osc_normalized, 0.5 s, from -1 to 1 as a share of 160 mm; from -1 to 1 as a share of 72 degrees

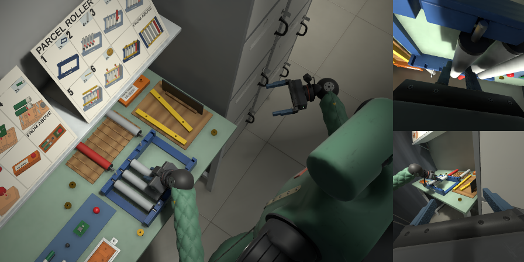R 422 -386 197, 64 75 -19, 76 -65 -2, 110. L 595 113 60, 67 8 -73, -11 99 0, 31. Base. Camera 129 505 1742, 25 -35 -90, -75 -66 5

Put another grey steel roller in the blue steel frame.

[0.000, 0.000, 0.000, 0.000, 0.000, 0.000, -1.00, 0.001, 0.000, -0.074, 0.000, 0.000, 0.000, 0.99, 0.000, 0.000, 0.000]
